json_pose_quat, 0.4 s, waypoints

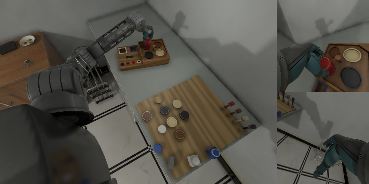R 368 -465 928, 0 0 -100, 100 0 0, 96, tips 15 -12 123, 21 106 124, 4 106 125, -13 107 122. L 457 708 885, 0 -2 -100, -78 -63 1, 52, tips 15 -13 124, 24 -80 125, 7 -80 125, -11 -43 56. Base. Head 72 64. Camera 179 59 1500, 14 42 -90, 95 -31 0
{"right": {"position": [0.368, -0.465, 0.928], "rotation": [0.000, -0.707, -0.707, 0.000], "gripper": 0.096, "thumb": [0.015, -0.012, 0.123], "index": [0.021, 0.106, 0.124], "middle": [0.004, 0.106, 0.125], "ring": [-0.013, 0.107, 0.122]}, "left": {"position": [0.457, 0.708, 0.885], "rotation": [0.007, 0.903, -0.430, 0.006], "gripper": 0.052, "thumb": [0.015, -0.013, 0.124], "index": [0.024, -0.080, 0.125], "middle": [0.007, -0.080, 0.125], "ring": [-0.011, -0.043, 0.056]}, "base": [0.000, 0.000, 0.000], "head": [1.255, 1.117]}

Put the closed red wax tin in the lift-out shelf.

{"right": {"position": [0.367, -0.466, 0.929]}, "left": {"position": [0.457, 0.712, 0.864], "rotation": [0.003, 0.903, -0.429, 0.005], "gripper": 0.038, "thumb": [0.018, -0.038, 0.120], "index": [0.023, -0.067, 0.123], "middle": [0.006, -0.069, 0.123]}, "head": [1.253, 1.117]}
